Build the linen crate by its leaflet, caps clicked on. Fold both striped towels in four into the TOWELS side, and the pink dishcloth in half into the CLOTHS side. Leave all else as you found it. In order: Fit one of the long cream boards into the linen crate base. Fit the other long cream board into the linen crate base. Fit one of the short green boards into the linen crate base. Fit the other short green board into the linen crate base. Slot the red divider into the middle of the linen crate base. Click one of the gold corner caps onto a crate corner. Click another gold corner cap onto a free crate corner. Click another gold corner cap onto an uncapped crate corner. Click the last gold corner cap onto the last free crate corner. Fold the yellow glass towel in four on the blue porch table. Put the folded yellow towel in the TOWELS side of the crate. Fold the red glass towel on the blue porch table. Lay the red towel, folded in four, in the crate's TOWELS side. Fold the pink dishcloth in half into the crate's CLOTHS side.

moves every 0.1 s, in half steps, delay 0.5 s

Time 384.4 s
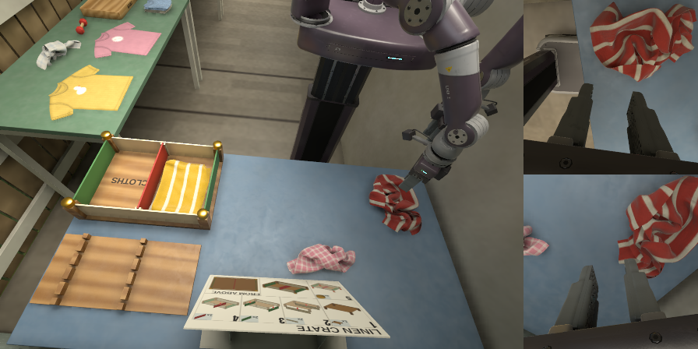C556 R620650346500600500567500574030e588550388 L644641384500600500471500404038e643515391

hold
hold
hold
hold
hold
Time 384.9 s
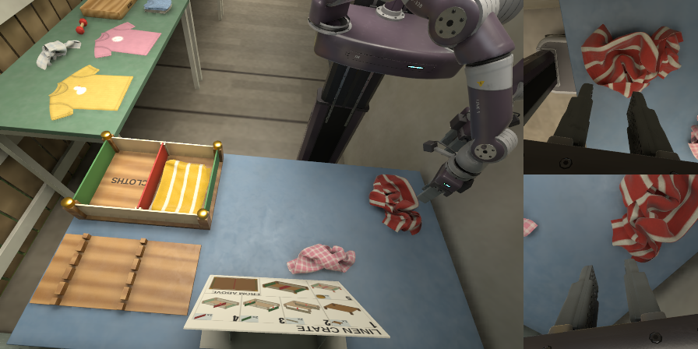C556 R630651339499600501567500575030e595549383 L654642377499600500471500404038e650515386

hold
hold
hold
R497500503 L497500503
R501508502e502514499 L500510500e503512500
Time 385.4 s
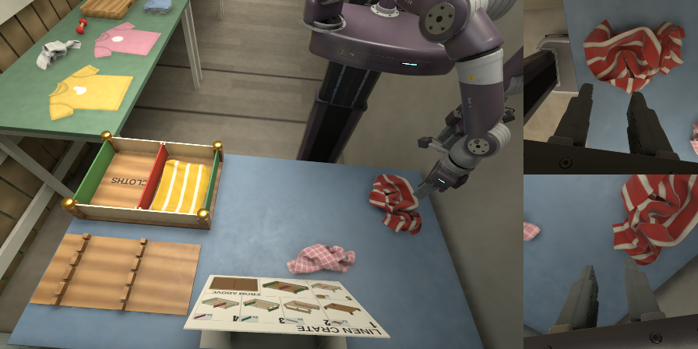C556 R629651340500600500567500574030e595550383 L653642378500600500471500404038e650515386

R501520502e500524500 L503520500e501522502
R498532501e500534500 L501530502e500532500
R498540501e500540500 L497540503e500542497
R497550503e502550499 L495550504e500552494
R497546503e500550500 L497546503e502548496
